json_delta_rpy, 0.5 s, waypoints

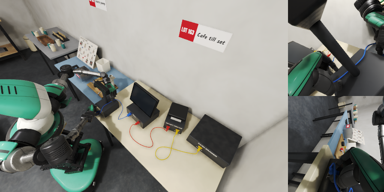R 301 236 49, 38 51 -78, -76 65 6, 7, tips 14 31 125, 15 61 126, 7 45 62, -10 43 55, -22 42 51. L 413 340 106, 17 -32 -93, -53 77 -36, 14, tips 14 -26 123, 15 -68 126, 6 -44 74, -10 -40 66, -22 -39 59. Base. Camera 712 -384 963, -2 68 -74, 100 5 2

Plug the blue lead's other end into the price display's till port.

{"right": {"position": {"x": 2.0, "y": 1.4, "z": -1.1}, "rotation": {"roll": -0.1, "pitch": 0.1, "yaw": 0.0}, "grip": 0.00, "thumb": {"thumb_x": 6.1, "thumb_y": 39.1, "thumb_z": -18.0}, "index": {"index_x": 8.0, "index_y": -37.1, "index_z": -20.0}, "middle": {"middle_x": -0.1, "middle_y": -0.7, "middle_z": 0.6}, "ring": {"ring_x": -0.1, "ring_y": 0.2, "ring_z": -0.3}, "little": {"little_x": 0.5, "little_y": -0.1, "little_z": 0.3}}, "left": {"position": {"x": -1.7, "y": -2.2, "z": -15.4}, "rotation": {"roll": -0.8, "pitch": 0.5, "yaw": -0.3}, "grip": 0.38, "thumb": {"thumb_x": 7.0, "thumb_y": 21.9, "thumb_z": 2.9}, "index": {"index_x": -0.1, "index_y": 0.2, "index_z": 0.0}, "middle": {"middle_x": -0.1, "middle_y": -0.1, "middle_z": -0.4}, "ring": {"ring_x": 0.0, "ring_y": 0.0, "ring_z": 0.2}, "little": {"little_x": 0.7, "little_y": 0.2, "little_z": -0.9}}, "base": {"forward": 0.0, "left": 0.2, "turn_left": 0.0}}
